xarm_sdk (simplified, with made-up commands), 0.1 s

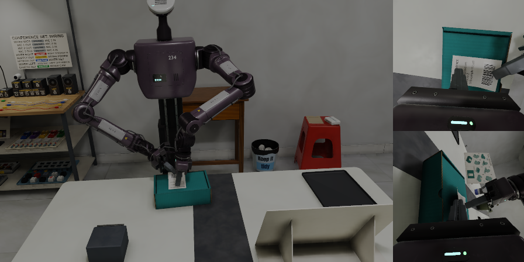R 363 11 98, 68 66 -31, 40 1 92, 0. L 453 27 96, 1 -21 -98, -100 -5 0, 0. Base. Camera 1695 75 846, -92 3 -38, 5 100 -4
right.set_servo_cartesian([363.1, 11.2, 98.3, 108.5, -14.7, 129.1])
right.set_gripper_position(1)
left.set_servo_cartesian([453.5, 26.7, 95.7, -180.0, -12.1, -87.4])
left.set_gripper_position(0)
base.move(0.0, 0.0, 0.0)

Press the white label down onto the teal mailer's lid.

right.set_servo_cartesian([362.9, 11.0, 98.9, 109.0, -15.0, 129.0])
right.set_gripper_position(94)
left.set_servo_cartesian([453.2, 27.5, 88.1, -179.8, -12.2, -87.4])
base.move(0.1, -0.1, 0.0)
